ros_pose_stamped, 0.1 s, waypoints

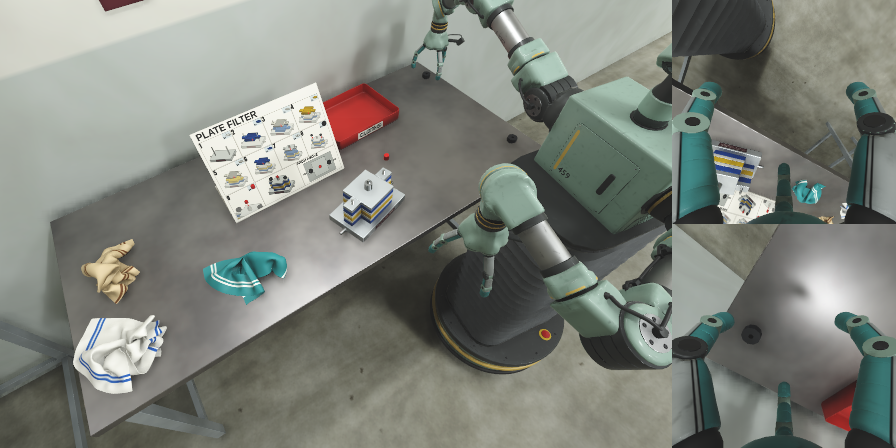R 1 -799 89, 0 0 -100, 94 34 0, 124, tips 0 -69 147, 60 35 147, -61 36 147. L 443 56 210, 0 0 -100, 22 98 0, 142, tips 0 82 147, 71 -41 147, -71 -41 147. Base. Camera 836 307 913, -18 -54 -82, -92 38 -5
right_pose: {position: {x: 0.0007, y: -0.7992, z: 0.0888}, orientation: {x: 0.573, y: 0.820, z: -0.001, w: 0.001}}
right_gripper: {position: 0.1237}
right_thumb: {thumb_x: 0.0000, thumb_y: -0.0690, thumb_z: 0.1472}
right_index: {index_x: 0.0604, index_y: 0.0351, index_z: 0.1467}
right_middle: {middle_x: -0.0612, middle_y: 0.0356, middle_z: 0.1472}
left_pose: {position: {x: 0.4434, y: 0.0557, z: 0.2104}, orientation: {x: -0.110, y: -0.994, z: -0.002, w: 0.002}}
left_gripper: {position: 0.1421}
left_thumb: {thumb_x: 0.0000, thumb_y: 0.0820, thumb_z: 0.1466}
left_index: {index_x: 0.0711, index_y: -0.0411, index_z: 0.1465}
left_middle: {middle_x: -0.0711, middle_y: -0.0410, middle_z: 0.1465}
base: {forward: 0.0000, left: 0.0000, turn_left: 0.000}

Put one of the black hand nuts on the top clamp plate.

right_pose: {position: {x: -0.0114, y: -0.8328, z: 0.0712}, orientation: {x: 0.568, y: 0.823, z: 0.000, w: 0.001}}
right_gripper: {position: 0.1029}
right_thumb: {thumb_x: 0.0000, thumb_y: -0.0626, thumb_z: 0.1463}
right_index: {index_x: 0.0470, index_y: 0.0272, index_z: 0.1463}
right_middle: {middle_x: -0.0492, middle_y: 0.0286, middle_z: 0.1465}
left_pose: {position: {x: 0.4430, y: 0.0554, z: 0.2106}, orientation: {x: -0.110, y: -0.994, z: -0.002, w: 0.002}}
